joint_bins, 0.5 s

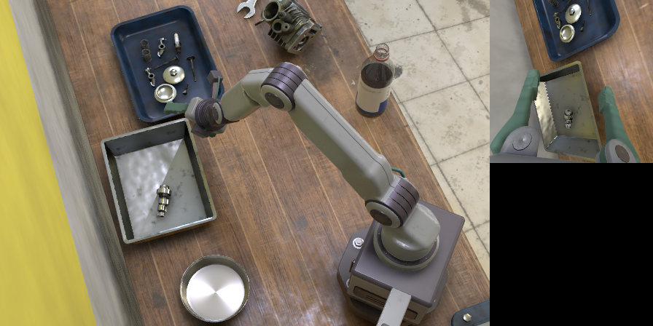R joints 9 47 106 38 -9 37, 529 -103 151, 54 -18 -82, -84 -15 -52, 100. Camera 1 622 1679, 22 -39 -89, -90 -43 -3

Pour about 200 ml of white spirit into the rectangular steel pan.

144 118 175 163 51 96 254
